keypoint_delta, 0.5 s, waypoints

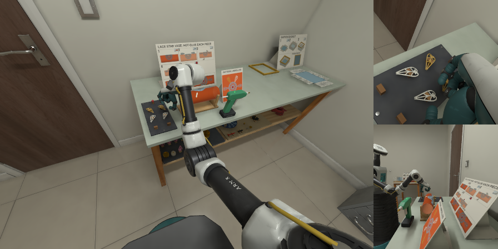R -75 408 487, -11 98 -13, -78 0 63, 22, tips 17 21 107, 17 73 107, 6 44 75, -10 40 67, -21 39 60. Base. Camera 506, 5 74 68, 100 -6 0

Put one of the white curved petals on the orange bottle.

R406548497542503535515504494t500500500i500500500m500500500r500500500l500500500 B500500499
